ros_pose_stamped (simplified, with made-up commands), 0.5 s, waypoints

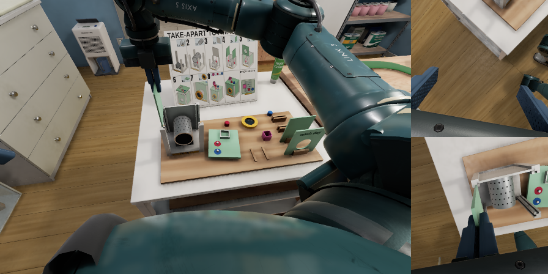R 537 -123 246, 0 0 -100, -34 -94 0, 3. L 412 154 339, 26 -25 -93, -96 -19 -22, 110. Base. Head -29 49. Camera 98 -38 523, 58 -32 -75, -48 -88 0
right_pose: {position: {x: 0.5369, y: -0.1234, z: 0.2456}, orientation: {x: -0.985, y: 0.173, z: 0.001, w: 0.001}}
right_gripper: {position: 0.0027}
left_pose: {position: {x: 0.4117, y: 0.1540, z: 0.3385}, orientation: {x: 0.750, y: -0.634, z: 0.187, w: 0.012}}
left_gripper: {position: 0.1100}
base: {forward: 0.0000, left: 0.0000, turn_left: 0.000}
head: {pan: -0.505, tilt: 0.854}

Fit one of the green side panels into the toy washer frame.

right_pose: {position: {x: 0.5374, y: -0.1235, z: 0.1924}, orientation: {x: -0.985, y: 0.173, z: 0.001, w: 0.001}}
right_gripper: {position: 0.0000}
base: {forward: -0.0003, left: 0.0000, turn_left: 0.000}
